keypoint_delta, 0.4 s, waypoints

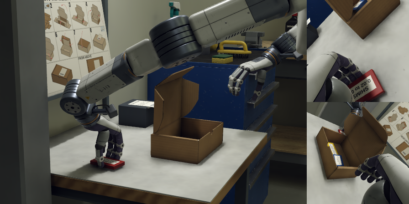R 306 331 1625, -29 95 -12, -86 -31 -40, 61, tips 15 9 125, 21 85 126, 4 84 125, -12 85 122, -27 87 110. L -118 458 1329, 1 100 2, -57 2 -82, 45, tips 15 -13 125, 21 -74 126, 4 -74 126, -13 -74 122, -28 -70 109. Base. Camera 477, 0 22 98, 100 -1 0

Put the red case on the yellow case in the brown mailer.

R500500500504501501496498497t500500500i500501500r500500500 L524441490512500510486501491t500486499i500507499m500503500r500501500l500500500 B500500500
